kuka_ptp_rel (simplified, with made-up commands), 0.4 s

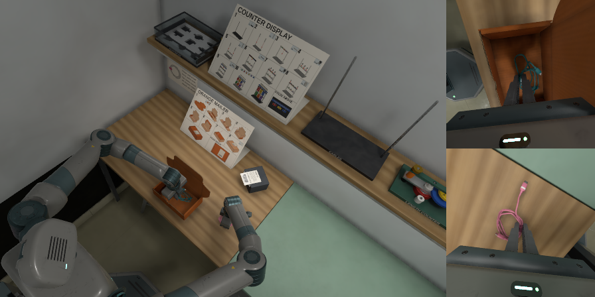R joints 83 27 -113 78 89 -63 -55, 673 -185 835, 0 0 -100, -95 -31 0, 10. L joints 76 27 -99 99 67 -75 -13, 609 101 859, 13 0 -99, 99 1 13, 8. Torso joints 792. Base. Camera 145 -397 2308, 49 30 -82, 64 -76 11

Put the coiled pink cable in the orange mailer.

R: GRIP(8.8)
L: PTP_REL {A1 -1.24, A2 -0.03, A3 -0.46, A4 0.21, A5 -1.43, A6 0.59, A7 0.77}
L: GRIP(6.5)
